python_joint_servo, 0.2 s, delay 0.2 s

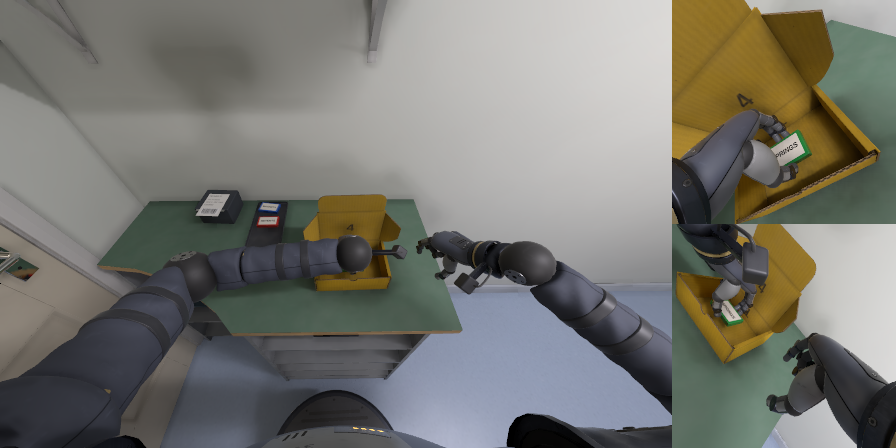R joints -3 61 -7 133 48 -57 19, 441 -256 971, 16 7 -98, 89 41 18, 40, tips 15 9 124, 15 84 125, 7 43 74, -10 40 66, -21 39 60. L joints 60 10 -85 99 23 -91 85, 491 -64 904, 0 0 -100, -100 0 0, 41, tips 15 -21 124, 23 -77 126, 6 -77 125, -10 -43 56, -22 -42 51. Torso joints 751. Base. Head -2 47. Camera 130 -3 1462, 68 -3 -73, -4 -100 0
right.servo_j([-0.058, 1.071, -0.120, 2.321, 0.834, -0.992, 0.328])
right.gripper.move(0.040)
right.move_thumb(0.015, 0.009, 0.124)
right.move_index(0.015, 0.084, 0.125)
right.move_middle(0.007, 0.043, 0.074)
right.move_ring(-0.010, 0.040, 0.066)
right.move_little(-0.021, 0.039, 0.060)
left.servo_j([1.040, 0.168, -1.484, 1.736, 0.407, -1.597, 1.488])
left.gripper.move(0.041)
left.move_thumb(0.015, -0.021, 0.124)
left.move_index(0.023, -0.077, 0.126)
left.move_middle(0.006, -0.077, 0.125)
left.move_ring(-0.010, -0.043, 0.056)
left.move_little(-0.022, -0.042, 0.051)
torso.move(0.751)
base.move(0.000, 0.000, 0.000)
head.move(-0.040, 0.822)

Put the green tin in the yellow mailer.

right.servo_j([-0.058, 1.070, -0.121, 2.320, 0.833, -0.992, 0.328])
right.gripper.move(0.039)
right.move_ring(-0.010, 0.041, 0.066)
right.move_little(-0.022, 0.039, 0.059)
left.servo_j([0.998, 0.166, -1.524, 1.668, 0.359, -1.515, 1.501])
left.gripper.move(0.030)
left.move_thumb(0.015, -0.025, 0.124)
left.move_index(0.023, -0.075, 0.126)
left.move_middle(0.006, -0.075, 0.125)
left.move_ring(-0.011, -0.043, 0.056)
